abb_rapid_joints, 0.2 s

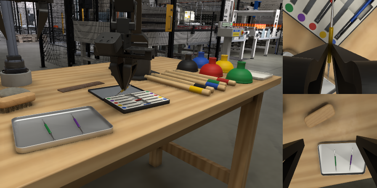R joints 64 41 33 1 106 65, 289 7 192, -2 0 -100, 1 100 0, 66. L joints 35 21 91 0 69 -15, 420 218 69, -1 0 -100, 77 64 -1, 4. Camera 942 -59 234, -80 51 -30, 53 85 3
T_ROB_R: MoveAbsJ [63.9,41.0,33.5,1.2,106.1,64.7], vmax, fine, tool0;
T_ROB_R: g_MoveTo 66.0;
T_ROB_L: MoveAbsJ [34.9,21.2,91.0,0.2,68.7,-15.2], vmax, fine, tool0;
T_ROB_L: g_MoveTo 3.8;

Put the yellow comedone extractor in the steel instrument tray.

T_ROB_L: MoveAbsJ [37.1,25.5,83.7,0.3,71.7,1.8], vmax, fine, tool0;
T_ROB_L: g_MoveTo 0.0;
